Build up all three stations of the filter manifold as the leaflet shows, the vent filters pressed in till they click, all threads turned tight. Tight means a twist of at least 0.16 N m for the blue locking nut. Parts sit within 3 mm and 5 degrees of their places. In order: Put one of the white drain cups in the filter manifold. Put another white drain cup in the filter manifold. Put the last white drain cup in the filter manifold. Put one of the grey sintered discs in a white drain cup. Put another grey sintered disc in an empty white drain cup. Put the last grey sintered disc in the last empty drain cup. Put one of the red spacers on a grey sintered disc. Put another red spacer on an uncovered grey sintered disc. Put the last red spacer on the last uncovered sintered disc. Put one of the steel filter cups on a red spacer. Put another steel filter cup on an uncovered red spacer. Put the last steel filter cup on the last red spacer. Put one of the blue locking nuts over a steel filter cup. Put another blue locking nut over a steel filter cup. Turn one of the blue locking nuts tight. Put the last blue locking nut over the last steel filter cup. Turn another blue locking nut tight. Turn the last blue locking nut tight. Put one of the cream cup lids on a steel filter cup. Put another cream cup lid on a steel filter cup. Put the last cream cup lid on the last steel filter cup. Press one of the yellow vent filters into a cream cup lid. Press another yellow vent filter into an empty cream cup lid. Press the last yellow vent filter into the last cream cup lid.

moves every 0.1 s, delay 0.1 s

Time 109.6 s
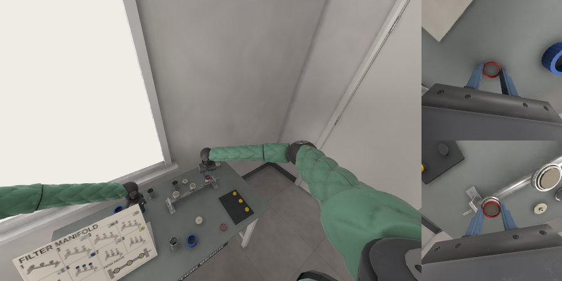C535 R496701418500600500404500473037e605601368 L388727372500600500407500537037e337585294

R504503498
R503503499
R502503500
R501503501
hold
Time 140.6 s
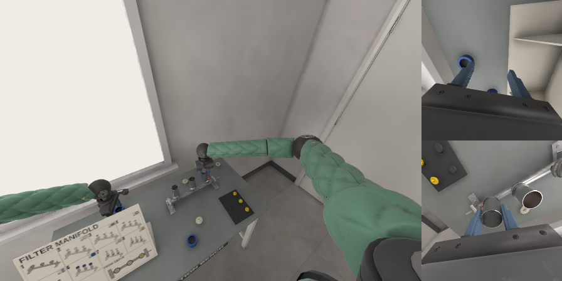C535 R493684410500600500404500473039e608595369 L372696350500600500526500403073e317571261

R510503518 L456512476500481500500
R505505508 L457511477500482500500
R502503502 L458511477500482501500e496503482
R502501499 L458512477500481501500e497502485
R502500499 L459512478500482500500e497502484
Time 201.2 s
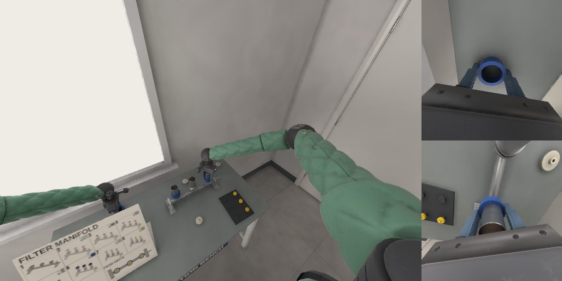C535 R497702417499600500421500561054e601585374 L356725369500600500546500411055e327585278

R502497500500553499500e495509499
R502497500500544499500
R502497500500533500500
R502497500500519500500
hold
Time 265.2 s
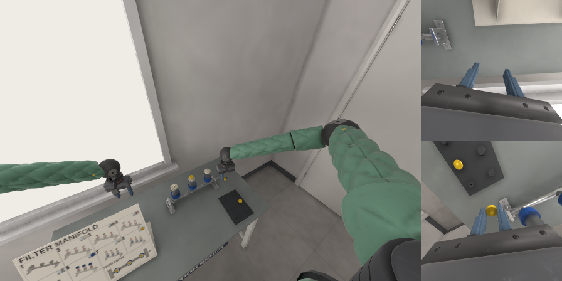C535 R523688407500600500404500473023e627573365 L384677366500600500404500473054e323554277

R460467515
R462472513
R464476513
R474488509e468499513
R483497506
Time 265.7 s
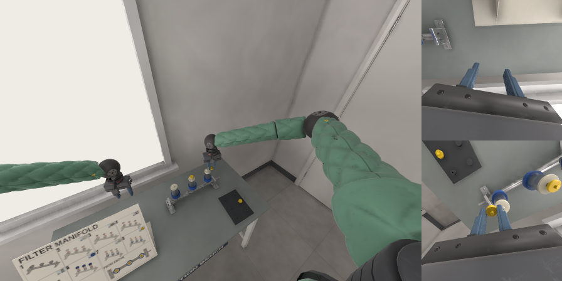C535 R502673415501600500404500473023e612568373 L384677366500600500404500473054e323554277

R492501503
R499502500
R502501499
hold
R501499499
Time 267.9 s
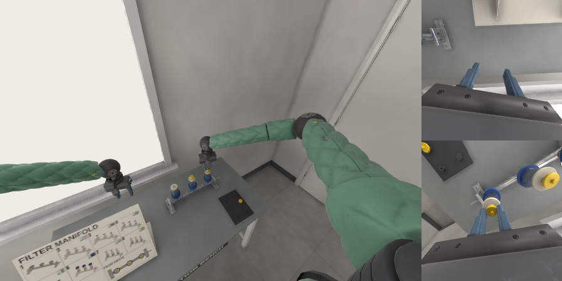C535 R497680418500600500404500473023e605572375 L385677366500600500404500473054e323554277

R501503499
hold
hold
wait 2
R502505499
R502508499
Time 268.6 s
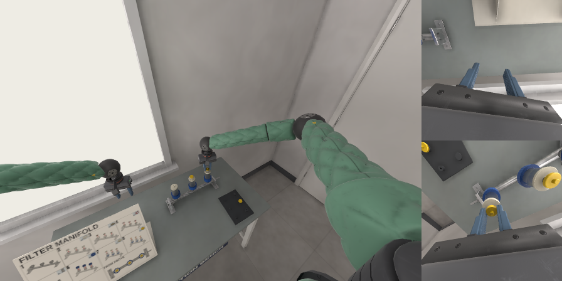C535 R497680418500600500404500473023e605572376 L384677366500600500404500473054e323554277

R502512498
R502514498
R502514499
hold
R502509498
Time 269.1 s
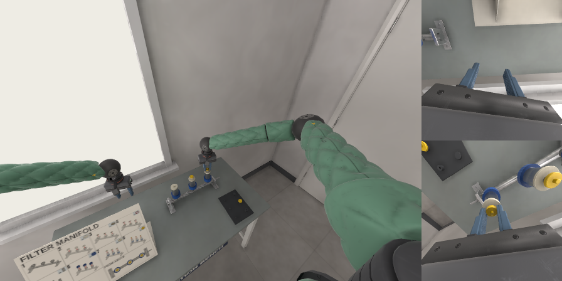C535 R496681419500600500404500473023e604574377 L384677367500600500404500473054e323554279

R502505498e493502502
R502502498
R502500498
hold
hold
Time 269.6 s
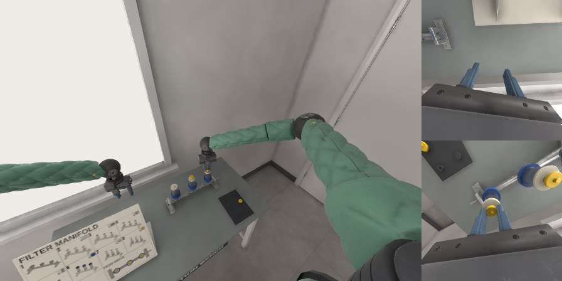C535 R497681418500600500404500473023e605572375 L384677366500600500404500473054e323554277

R502499497
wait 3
R501499499500500500513
hold
R501498499
R501497499
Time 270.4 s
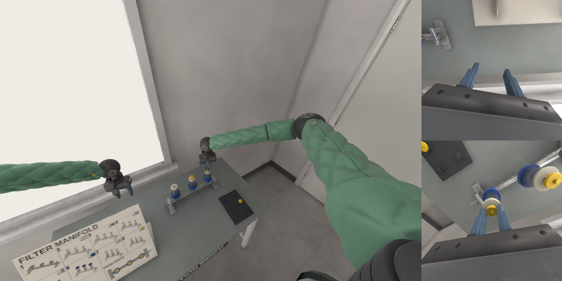C535 R497681418500600500404500473023e605572375 L384677366500600500404500473054e323554277

R501491499
R502485498500500500517
R506482497
R512482494
R524490486
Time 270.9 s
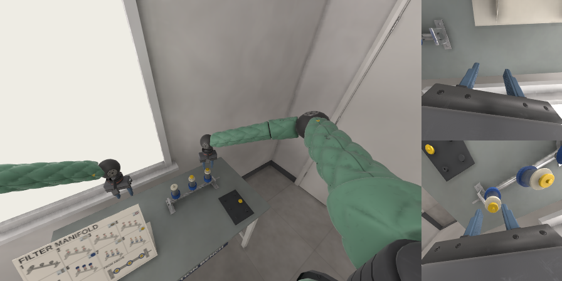C535 R499674416500600500404500473042e609569374 L385677366500600500404500473054e323554277

R535501479e524500490
R542508475e531501486
R545510474e532503484
R545512474
R544512474
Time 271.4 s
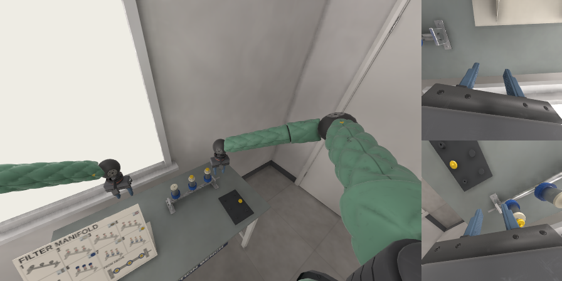C535 R518677405500600501404500473042e625568367 L384677366500600500404500473054e323554277

R544514473
R542515474e528506480
R541521475e525506481
R539527477e520510483
R532533480e511512489
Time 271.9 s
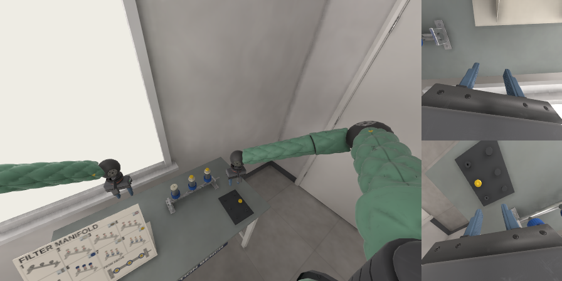C535 R541687392500600500404500473042e644570354 L384677366500600500404500473054e322554277

R526538484
R518539489
R511537492
R506529496
R502519497e490509507
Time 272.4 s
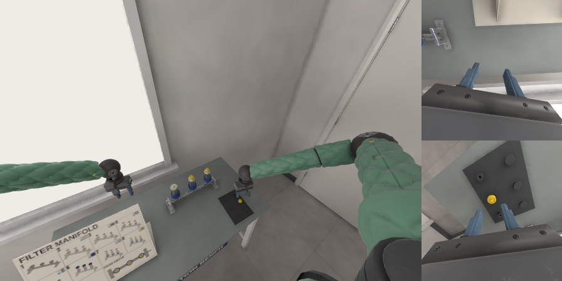C535 R552708386500600500404500473042e648578349 L384677366500600500404500473054e322554278

R500510498
R500503499
R500500499
hold
hold
hold
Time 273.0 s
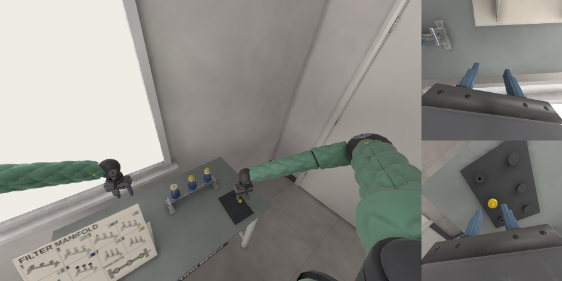C535 R552712386500600500404500473042e647580350 L384677366500600500404500473054e322554278

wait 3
R498498498
hold
hold
R500499499
hold
R500500499
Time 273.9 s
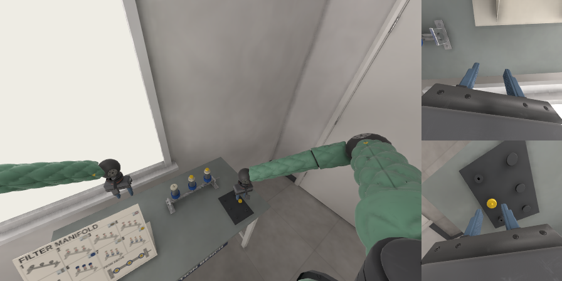C535 R552712385500600500404500473042e646580350 L384677366500600500404500473054e322554278

R500504499
R500510498
R500515498
R500518499
R500515499
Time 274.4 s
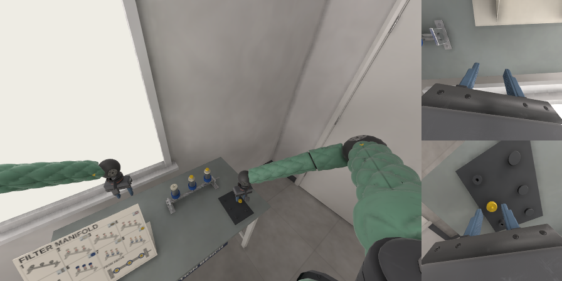C535 R552719385500600500404500473042e644584351 L384677366500600500404500473054e322554278

R500508499500500500460
R500503499500500500460
R500499499500501500460
R500498498500501500476e494500505
Re494500505
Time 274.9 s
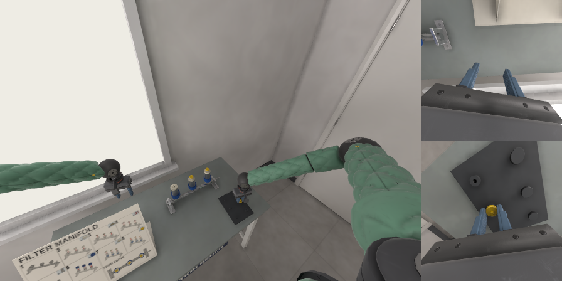C535 R552722385500600500403500474023e643586351 L384677366500600500404500473054e322554277

hold
R500499499
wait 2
R500492499
R498484499
R487476499
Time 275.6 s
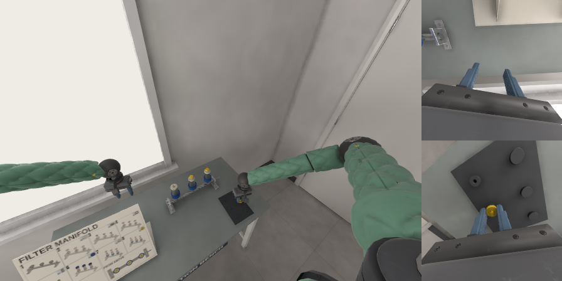C535 R552721385500600500403500474023e643585351 L384677366500600500404500473054e322554277

R474473499e486493513
R461473499e477496519
R454475499500500500500e470500522
R450476499e466499524
R450477499e463500524
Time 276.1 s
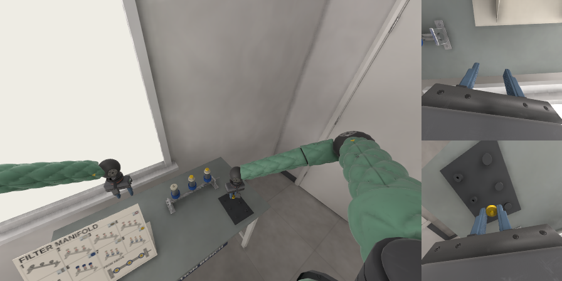C535 R536708386500600500403500474023e637581357 L384677366500600500404500473054e322554278

R450476499e462501523
R452477499e463501521
R453477499e460500521
R452477499e459499520
R450477500500499501500e457500519
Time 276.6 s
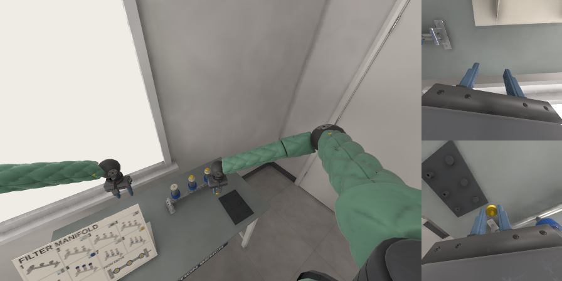C535 R507694385500600500403500474023e615579370 L384677366500600500404500473054e323554277

R452478499e458500517
R452477499e457499516
R452477499e455498515
R453477500501500500500e453496514
R452477499
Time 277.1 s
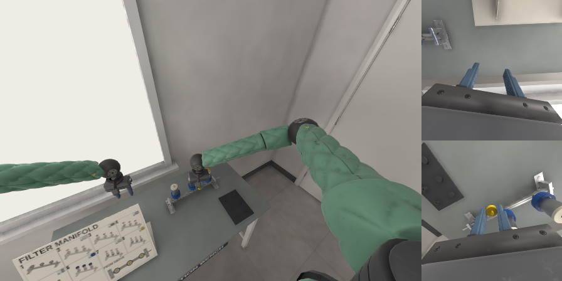C535 R483684385500600500404500473023e599578376 L385677366500600500404500473054e323554277

R452477499
R453478499
R455481499e453498507
R459485499
R470493500
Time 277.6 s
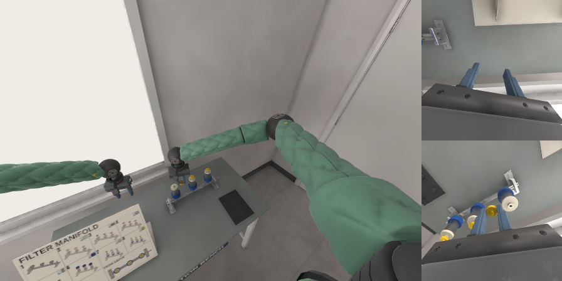C535 R456673385500600500404500473023e576575382 L385677366500600500404500473054e324554277

R481501499
R492505499
R499503500
hold
hold
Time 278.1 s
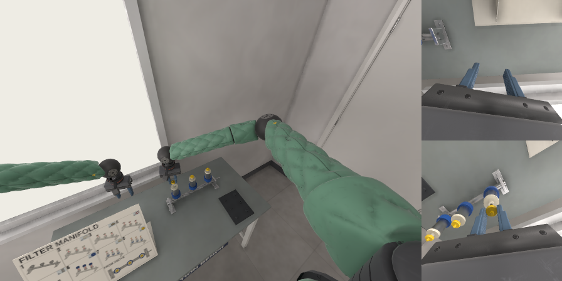C535 R447673385500600500404500473023e567576382 L385677366500600500404500473054e324554277

hold
hold
R501499499
hold
hold
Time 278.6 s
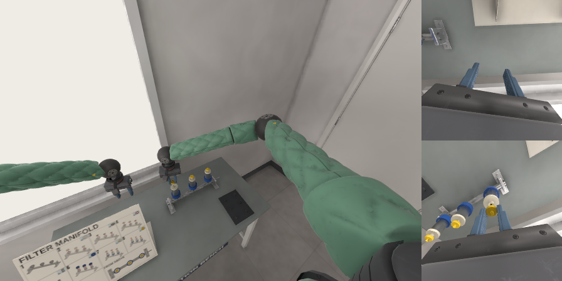C535 R447673385500600500404500473023e567576382 L385677366500600500404500473054e324554277

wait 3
R502499499
hold
hold
R502498499
hold
R502499500
R501503500
R501508500
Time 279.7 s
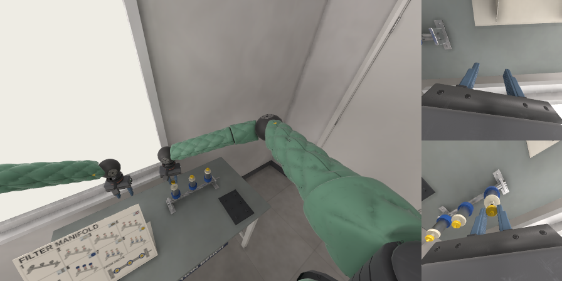C535 R447673385500600500404500473023e567576382 L385677366500600500404500473054e324554277

R501510499
R501510499e491508499
R501508499
R501505500
R502504499
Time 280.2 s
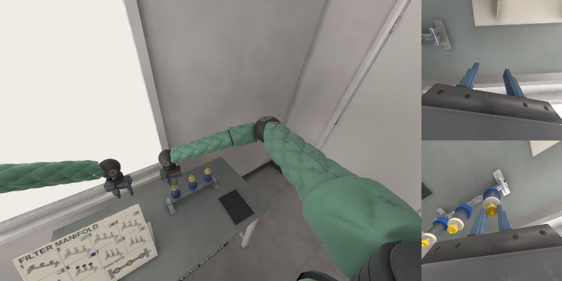C535 R447679386500600500404500473023e566579382 L385677366500600500404500473054e324554277

R502504499
hold
R501501499
hold
hold
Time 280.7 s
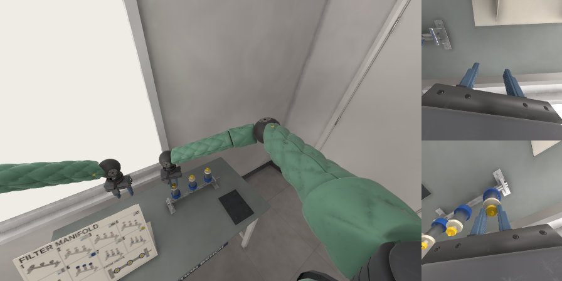C535 R447680386500600500404500473023e566580382 L385677366500600500404500473054e324554278

hold
R501504499
R502508499
R502511499
R502514499
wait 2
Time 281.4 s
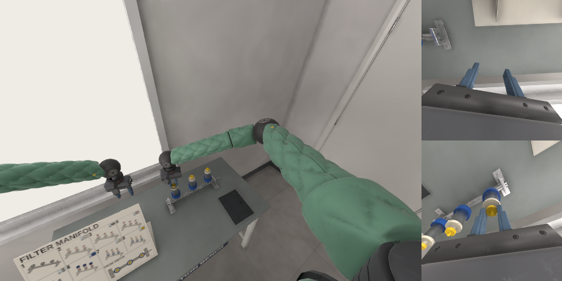C535 R446681387500600501404500473023e565581382 L385677367500600500404500473054e323554279

R503509499
R503505499
R503502499
R503500499
hold
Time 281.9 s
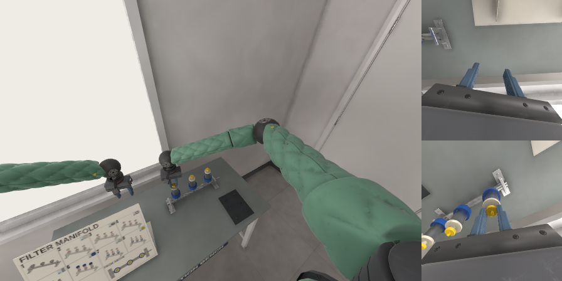C535 R447680386500600500404500473023e566581382 L385677367500600500404500473054e324554278

R502500498
hold
hold
hold
R502499499499500500513
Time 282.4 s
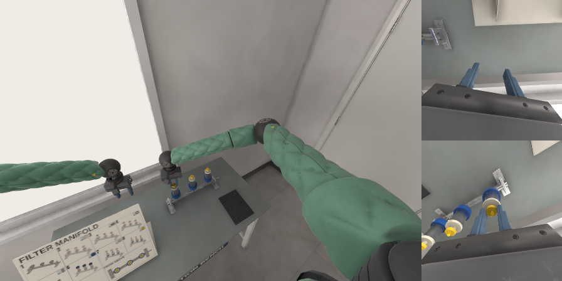C535 R447681386500600500404500473023e566581382 L385677366500600500404500473054e324554277

hold
R502498499
R501496498
R501490498e493496501
R502484498501500500534
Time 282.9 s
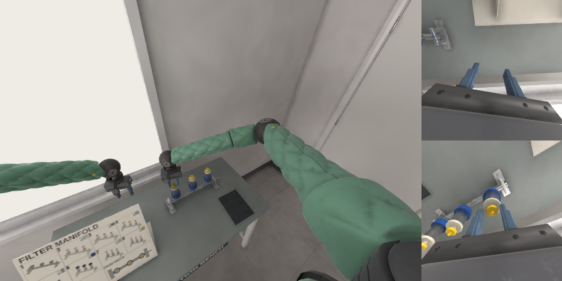C535 R447679385500600499404500473036e566579381 L385677366500600500404500473054e324554277

R504474495
R508467490
R515462481e510481502
R520462474
R520468472
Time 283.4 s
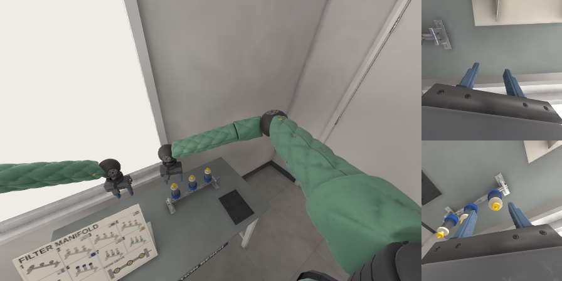C535 R451664380500600501404500473070e572572382 L385677366500600500404500473054e324554277

R518477475
R512490483
R507500491
R503504496
R502501498
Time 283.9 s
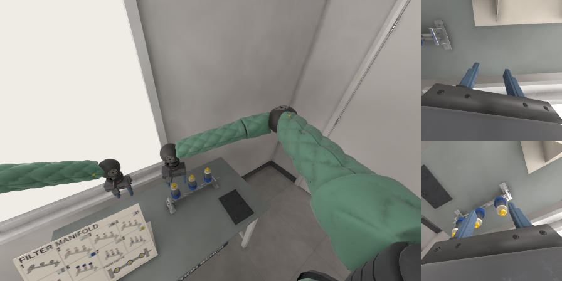C535 R457657371500600501404500473070e579567383 L385677366500600500404500473054e323554278

hold
hold
hold
hold
hold
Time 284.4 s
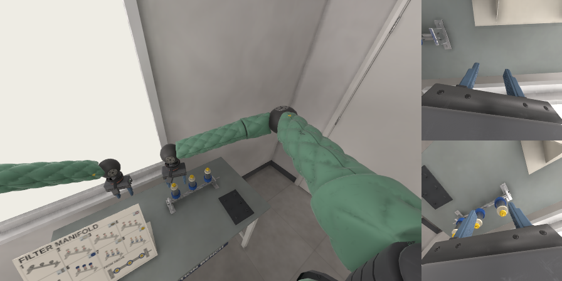C535 R458657370500600500404500473070e579567382 L385677366500600500404500473054e324554277

hold
hold
hold
hold
hold
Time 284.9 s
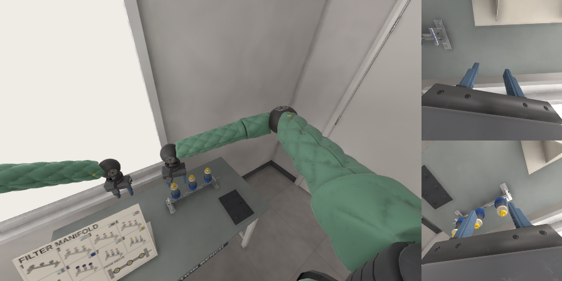C535 R458658370500600500404500473070e579567382 L385677366500600500404500473054e324554277

hold
hold
hold
hold
hold
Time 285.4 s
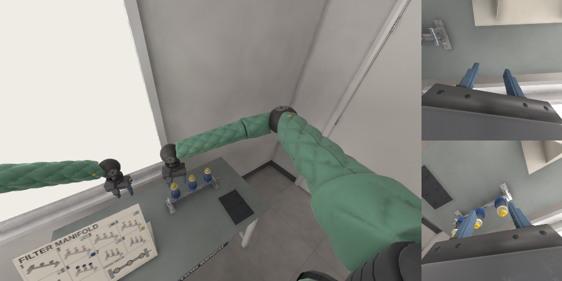C535 R458658370500600500404500473070e579567382 L385677366500600500404500473054e324554277

done
